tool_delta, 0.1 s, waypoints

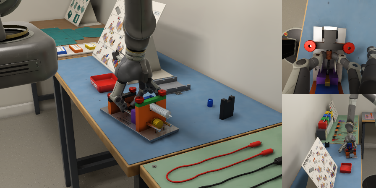R -47 453 1008, -14 97 19, 80 0 61, 12, tips 0 -19 175, 30 116 164, 0 17 177, -30 116 164. Camera 494, -1 38 92, 100 2 0

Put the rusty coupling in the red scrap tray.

R478500494500494500488t500509496i500487509m500488495r500487509
